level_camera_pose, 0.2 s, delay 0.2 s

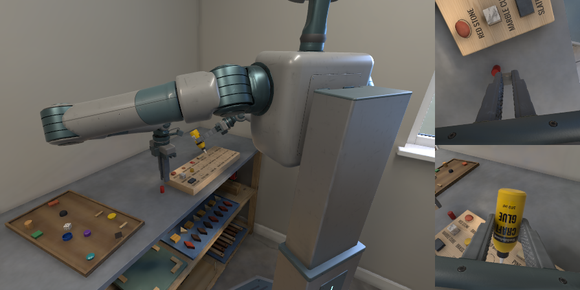R -91 453 1107, -85 50 -19, -5 27 96, 42. L -219 527 837, 0 100 0, 71 0 -70, 15. Base. Camera 614, 1 40 92, 100 -2 0
R477613527415550481495527596042 L445632459500600500571500430015 B500500500

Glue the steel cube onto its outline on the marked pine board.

R477613527415549481495527596038 L468632477500600500579500439010
